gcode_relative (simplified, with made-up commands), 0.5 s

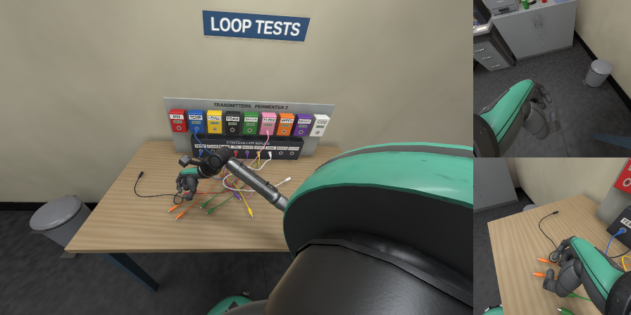R 462 -166 82, -13 52 -85, 99 0 -15, 11, tips 18 28 106, 17 66 108, 7 44 74, -10 40 66, -21 39 60. L 459 464 176, 26 -37 -89, -56 -81 18, 10, tips 17 -30 106, 18 -65 108, 6 -43 74, -10 -40 66, -22 -39 59. Base. Head -43 37. Camera 97 -59 558, 54 -54 -64, -68 -73 5

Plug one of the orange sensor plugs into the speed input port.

T1 G91 G1 X-18.4 Y23.7 Z-45.7 A0.3 B-7.1 C7.1 S11.6
T2 G91 G1 X0.0 Y0.0 Z0.0 A0.0 B0.0 C0.0 S9.3
